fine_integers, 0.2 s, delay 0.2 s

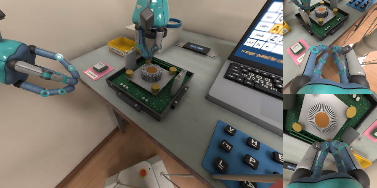R 406 -151 911, 1 1 -100, 97 26 1, 0, tips 0 -7 124, 7 0 124, 0 7 124, -7 0 124. L 366 59 906, -23 -79 -57, -80 -19 57, 14, tips 0 14 123, 13 0 123, 0 -14 123, -14 0 123. Base. Head -21 50. Camera 147 -28 1066, 60 -23 -77, -36 -93 0
40574,-15096,91059,-19106,-24902,-188,0,0,-674,12384,683,0,12398,0,662,12391,-703,0,12385,36612,5854,90597,18899,-11221,2896,1402,0,1351,12332,1338,0,12307,0,-1391,12298,-1361,0,12286,0,0,0,-3717,8730

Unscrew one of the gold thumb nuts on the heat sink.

40411,-15241,90049,-5612,-30897,-40,0,0,-88,12140,-108,0,12065,0,-124,12061,56,0,12004,36711,5824,90610,18901,-11216,2886,1410,0,1350,12307,1381,0,12291,0,-1403,12296,-1372,0,12284,1,0,1,-3716,8727
